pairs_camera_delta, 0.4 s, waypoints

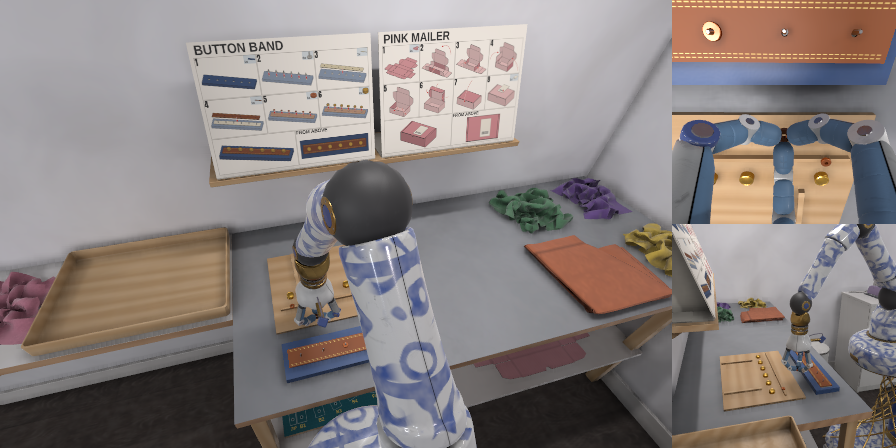R -50 236 816, 0 75 66, -96 -18 20, 7, tips 0 -12 133, 11 6 133, -10 5 133. Base. Head -15 41. Camera 768, 0 -75 -66

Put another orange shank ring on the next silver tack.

position x=+19 y=+45 z=-52 rotation rx=-0.4 ry=+0.1 rz=-0.1 grip=-7 thumb thumb_x=+0 thumb_y=+4 thumb_z=-3 index index_x=-5 index_y=-3 index_z=-4 middle middle_x=+5 middle_y=-3 middle_z=-3 | base forward=+0 left=+0 turn_left=+0.0
